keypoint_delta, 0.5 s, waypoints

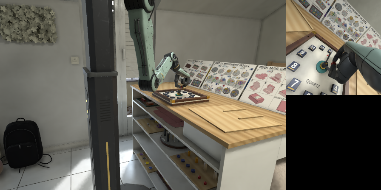R 297 284 1295, 1 100 0, 93 0 37, 3, tips 22 40 128, 24 69 131, 8 54 76, -13 51 67. Base. Camera 371, 0 25 97, 100 0 0

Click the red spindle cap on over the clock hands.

R491505517504500502495500499t502513494i502487493m500500500r500500500 B500500500
